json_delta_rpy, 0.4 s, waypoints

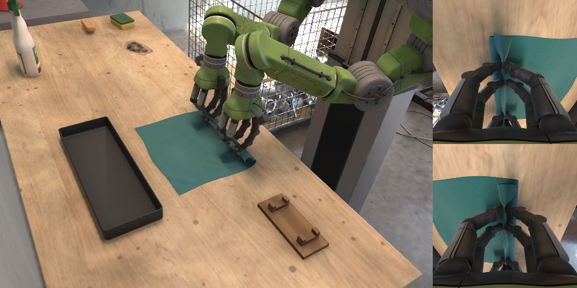R 425 -80 38, 8 0 -100, -100 0 -8, 0, tips 18 -8 147, 18 7 147, -18 4 146, -18 -10 148. L 425 68 40, 8 -1 -100, 100 0 8, 0, tips 18 4 147, 18 -10 147, -18 -6 147, -18 9 147. Base. Camera 874 681 661, -41 -65 -64, -87 50 6

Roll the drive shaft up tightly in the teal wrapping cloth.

{"right": {"position": {"x": 7.9, "y": -0.1, "z": -1.7}, "rotation": {"roll": -0.1, "pitch": -14.5, "yaw": 0.0}, "grip": 0.21, "thumb": {"thumb_x": 0.0, "thumb_y": -11.5, "thumb_z": -0.8}, "index": {"index_x": 0.0, "index_y": 15.1, "index_z": -0.5}, "middle": {"middle_x": 0.0, "middle_y": 20.9, "middle_z": -0.4}, "ring": {"ring_x": 0.0, "ring_y": -10.1, "ring_z": -1.8}}, "left": {"position": {"x": 6.9, "y": 1.1, "z": -2.0}, "rotation": {"roll": 0.5, "pitch": -14.5, "yaw": 0.0}, "grip": 0.21, "thumb": {"thumb_x": 0.0, "thumb_y": 16.4, "thumb_z": -0.7}, "index": {"index_x": 0.0, "index_y": -11.0, "index_z": -1.4}, "middle": {"middle_x": 0.0, "middle_y": -18.5, "middle_z": -1.0}, "ring": {"ring_x": 0.0, "ring_y": 12.5, "ring_z": -0.4}}, "base": {"forward": 0.1, "left": -0.1, "turn_left": 0.0}}
